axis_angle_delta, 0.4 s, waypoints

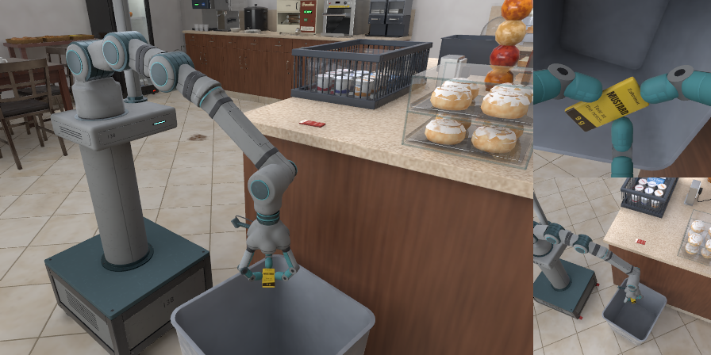R 733 15 557, 0 0 -100, 37 93 0, 39, tips 0 -30 160, 24 15 160, -25 15 160. Camera 1242 -632 1237, -56 71 -42, 79 62 -1

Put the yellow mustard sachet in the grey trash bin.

position: 0.3 -1.1 -6.8; rotation: -0.10 -0.81 -0.58 0.9; gripper: 3.6; thumb: 0.0 0.1 0.0; index: 0.0 -0.1 0.0; middle: 0.1 -0.1 0.0
